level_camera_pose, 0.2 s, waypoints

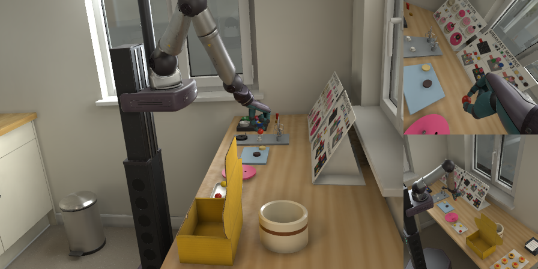R 190 529 1567, 0 100 0, 95 0 32, 6, tips 16 32 125, 16 62 126, 6 44 69, -10 41 61, -21 40 55. Base. Camera 719, -3 32 95, 100 10 0
R548632642500600500595500532006t500500500i500500500m500500500r500500500l500500500 B500500500

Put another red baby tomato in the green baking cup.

R561630656500600500590500544000t499505499i500496499
